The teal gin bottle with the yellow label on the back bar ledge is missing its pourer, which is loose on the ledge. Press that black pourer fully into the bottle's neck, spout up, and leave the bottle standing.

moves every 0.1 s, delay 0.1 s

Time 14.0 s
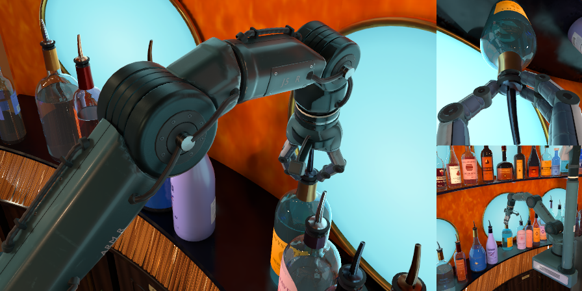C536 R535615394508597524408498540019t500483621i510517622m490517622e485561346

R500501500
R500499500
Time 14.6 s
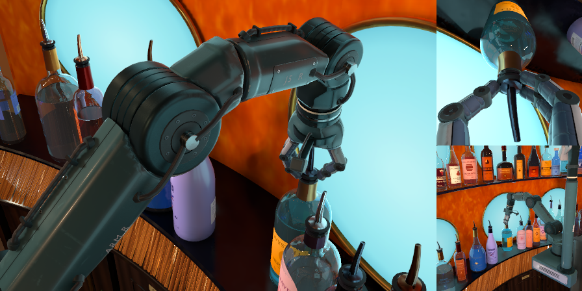C536 R535615394507597523408497540019t500483621i510517623m490517623e485561346

R499499499t500519492i500484495m500485495
R499500499t500507498i500495499m500495499
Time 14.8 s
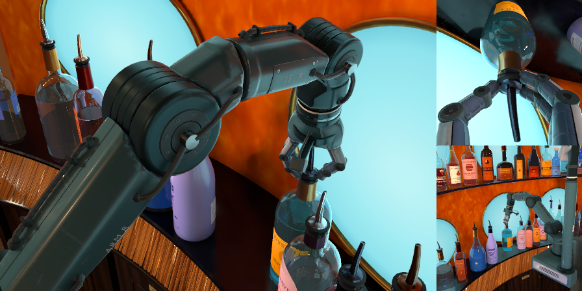C536 R535615394507597523408497540019t500483621i510517623m490517623e485561346

Rt500499500i500501500m500501500
R499499499
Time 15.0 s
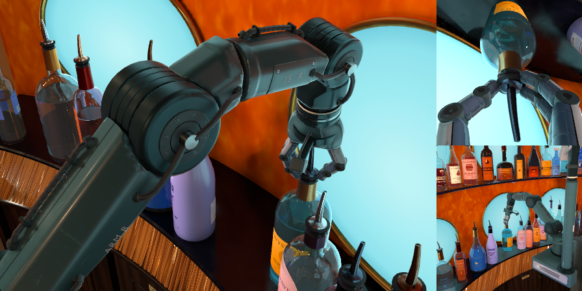C536 R535614394507597523408497540022t500482622i510518623m490518623e485561346

R497495496t500499500i500501500m500501500e500501496
R494489492t500498500i500502500m500502500
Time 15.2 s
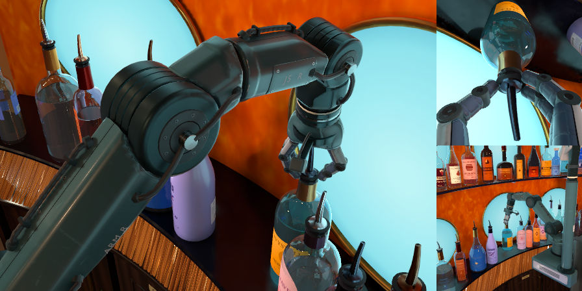C536 R535614394507597523408497539024t500481622i510519623m490519623e485561345

R489482486t500492500i500508500m500508500
R482477482t500483500i500516500m500516500
